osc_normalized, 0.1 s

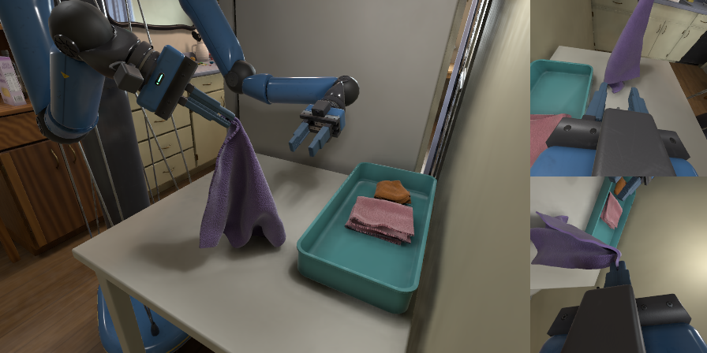R 525 -169 1090, 66 50 -55, 31 49 82, 3. L 570 47 980, -8 -91 -41, -100 9 0, 40. Base. Camera 824 -530 1218, -47 76 -45, 85 53 0

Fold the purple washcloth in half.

[0.006, 0.032, 0.086, -0.028, -0.066, 0.193, 0.96, 0.000, 0.000, 0.000, 0.000, 0.000, 0.000, 0.15, 0.000, 0.000, 0.000]
